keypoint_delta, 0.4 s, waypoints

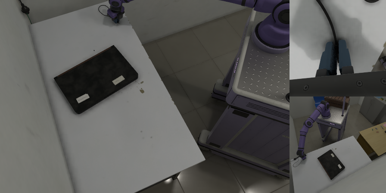R -198 1122 1146, -14 98 14, 72 0 69, 9. Camera 1138, -1 88 47, 100 1 0

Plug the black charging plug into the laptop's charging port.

R500494498505499508493499496
